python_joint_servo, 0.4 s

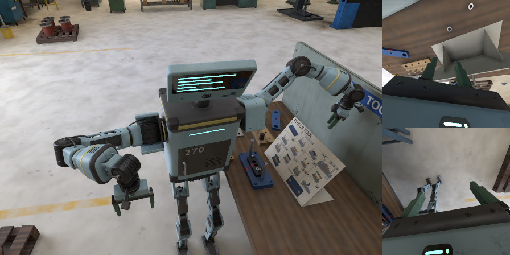R joints 131 73 -101 122 107 -100 50, 345 -350 315, 0 1 -100, 0 -100 -1, 110. L joints 27 134 -67 80 145 -81 -3, 86 720 303, -15 -20 -97, 80 -60 0, 43. Torso joints 505. Base. Camera 920 -299 1087, -77 22 -60, 27 96 0
right.servo_j([2.287, 1.269, -1.763, 2.121, 1.872, -1.752, 0.866])
right.gripper.move(0.110)
left.servo_j([0.464, 2.342, -1.172, 1.392, 2.523, -1.406, -0.045])
left.gripper.move(0.043)
torso.move(0.505)
base.move(0.000, 0.000, 0.000)

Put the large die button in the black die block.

right.servo_j([2.284, 1.267, -1.765, 2.121, 1.872, -1.750, 0.867])
left.servo_j([0.496, 2.316, -1.176, 1.401, 2.484, -1.396, -0.019])
